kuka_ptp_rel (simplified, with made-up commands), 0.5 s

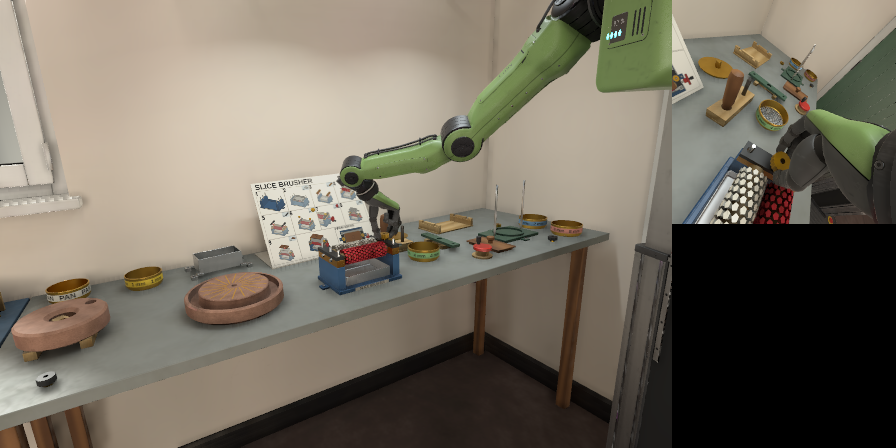R joints 32 27 45 -108 137, 418 -478 124, 1 2 -100, -93 -36 -2, 22, tips 13 28 124, 24 66 125, 6 65 125, -10 42 56. Torso joints 893. Base. Camera 627 599 438, -6 -97 -25, -100 8 -5

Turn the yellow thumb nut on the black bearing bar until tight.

PTP_REL {A1 7.22, A2 -0.23, A3 -13.53, A4 2.90, A5 6.88}
GRIP(7.2)
SET_thumb({thumb_x 2.0, thumb_y 0.3, thumb_z 0.0})
SET_ring({ring_x -1.1, ring_y 1.7, ring_z -1.4})
